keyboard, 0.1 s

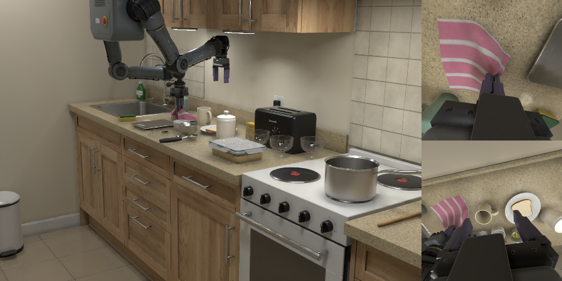R 58 353 2966, 0 100 0, 54 0 -84, 94. L -179 536 3098, 1 100 0, -77 1 -64, 7. Base. Camera 1519, 0 23 97, 100 0 0

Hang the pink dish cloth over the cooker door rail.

L> a1 r15 i2 e1 l2 x2
